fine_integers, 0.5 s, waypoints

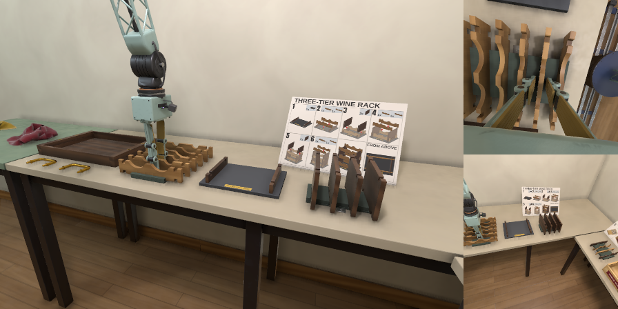R 787 13 47, 0 0 -100, -100 -2 0, 31. Base. Camera 80 -531 377, 89 32 -33, 34 -94 1
78664,1332,4680,22378,-22036,30,3060,0,0,0

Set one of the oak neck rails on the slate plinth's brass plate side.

78703,1331,4689,22389,-22046,53,0,5,6,-1
